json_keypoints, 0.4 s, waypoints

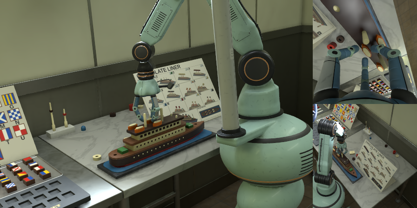R 280 249 964, -6 2 -100, -44 90 5, 33, tips 0 -25 147, 21 12 147, -21 13 147. Base. Camera -776 1048 1430, 75 -59 -30, -63 -77 -6
{"arm": {"points": [286.7, 246.6, 1083.4, 291.2, 225.3, 962.4, 268.0, 273.3, 964.9], "thumb": [0.0, -25.0, 146.6], "index": [21.1, 12.4, 146.5], "middle": [-21.1, 12.6, 146.7]}, "base": [0.0, 0.0, 0.000]}

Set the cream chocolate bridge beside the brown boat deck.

{"arm": {"points": [307.7, 251.3, 1106.9, 306.8, 227.6, 986.2, 296.4, 280.6, 988.0], "thumb": [0.0, -24.0, 145.8], "index": [21.1, 12.2, 146.5], "middle": [-20.4, 13.0, 146.1]}, "base": [-0.4, 0.3, 0.000]}
